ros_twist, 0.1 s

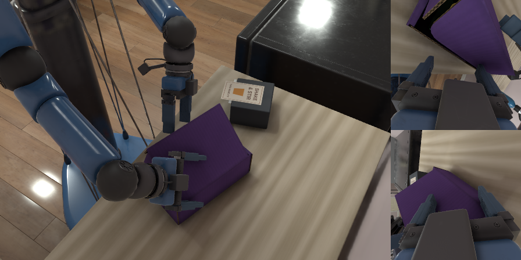R 558 -59 112, 17 74 -65, 52 -63 -58, 94. L 402 25 119, 33 -41 -85, 32 -80 51, 94. Base. Camera 896 -380 857, -46 44 -77, 71 71 -2

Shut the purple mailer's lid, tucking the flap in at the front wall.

right_twist: {linear: {x: -0.017, y: 0.003, z: -0.006}, angular: {x: -0.04, y: -0.58, z: 0.00}}
right_gripper: {position: 0.094}
left_twist: {linear: {x: 0.019, y: 0.005, z: -0.082}, angular: {x: 0.00, y: 0.00, z: 0.00}}
left_gripper: {position: 0.094}
cmd_vel: {linear: {x: 0.000, y: 0.000}, angular: {z: 0.00}}
